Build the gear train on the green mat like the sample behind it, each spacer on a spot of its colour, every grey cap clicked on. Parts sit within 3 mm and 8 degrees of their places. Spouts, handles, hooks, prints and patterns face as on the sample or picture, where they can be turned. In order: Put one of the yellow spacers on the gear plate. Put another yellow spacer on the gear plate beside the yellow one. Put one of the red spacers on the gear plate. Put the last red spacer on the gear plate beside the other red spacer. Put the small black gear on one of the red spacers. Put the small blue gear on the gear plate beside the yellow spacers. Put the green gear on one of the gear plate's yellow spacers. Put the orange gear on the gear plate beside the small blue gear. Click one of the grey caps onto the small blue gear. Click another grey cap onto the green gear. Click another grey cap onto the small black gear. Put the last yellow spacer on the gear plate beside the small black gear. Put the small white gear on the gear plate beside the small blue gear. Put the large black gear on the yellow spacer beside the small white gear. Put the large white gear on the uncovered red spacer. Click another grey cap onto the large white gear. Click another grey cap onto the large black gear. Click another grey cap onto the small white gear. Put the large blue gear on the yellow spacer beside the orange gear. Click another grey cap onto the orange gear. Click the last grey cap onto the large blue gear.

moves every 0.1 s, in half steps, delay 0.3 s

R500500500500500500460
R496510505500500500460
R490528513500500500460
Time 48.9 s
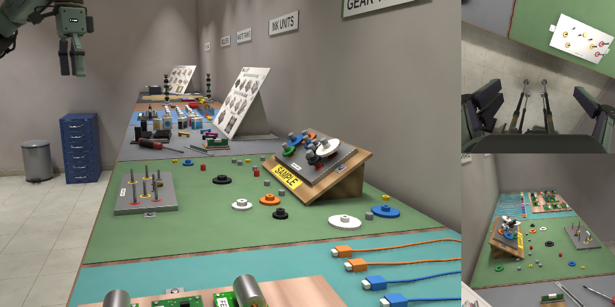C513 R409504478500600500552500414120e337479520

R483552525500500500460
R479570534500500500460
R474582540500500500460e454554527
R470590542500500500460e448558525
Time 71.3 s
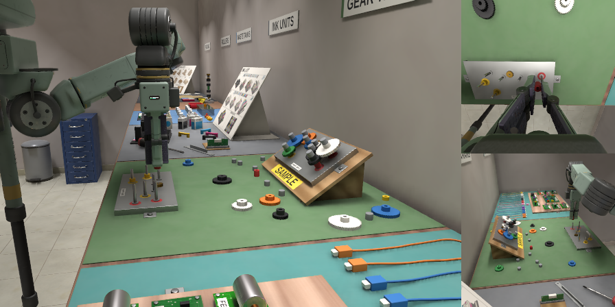C513 R463543432500600500521500402010e453492521

hold
hold
hold
hold
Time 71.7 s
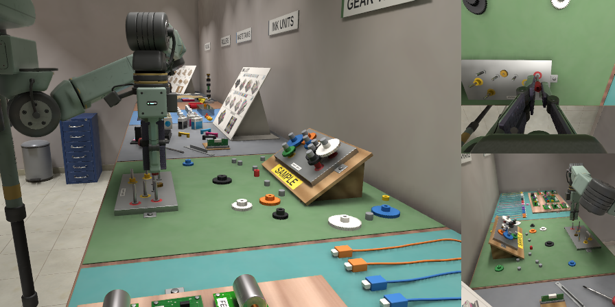C513 R463545432500600500521500402010e454493521

hold
R500514500
R500526500
R500532500
R498532499
R500538500
R500542500
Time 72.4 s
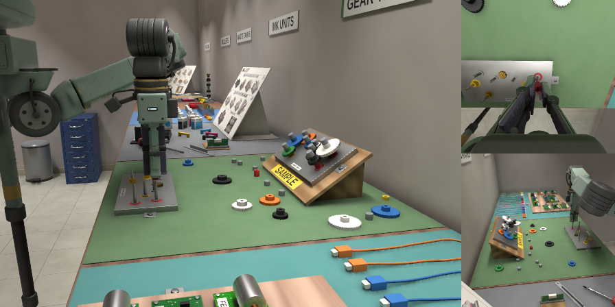C513 R463549432500600500521500402010e454494522

R500534500
R500524500
R500512500
hold
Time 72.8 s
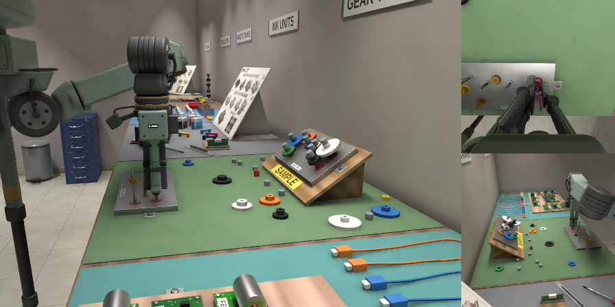C513 R462557432500600500521500402010e455498522

R500502500
hold
R500502500500500500510
R500502500500500500508
hold
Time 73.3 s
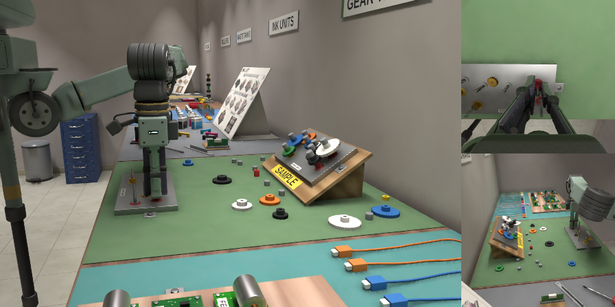C513 R462558432500600500521500402010e456498522

hold
hold
hold
R500478500
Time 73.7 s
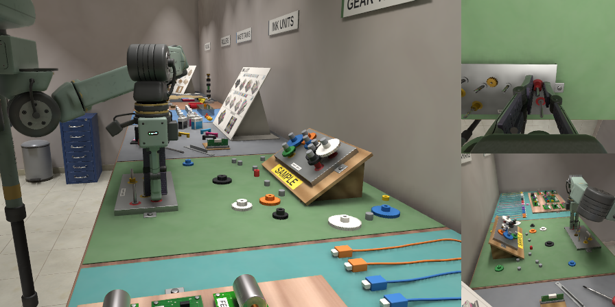C513 R462558432500600500521500402018e456498522

R503454502500500500505
R517438518
R536440535
R557464557
R571492568
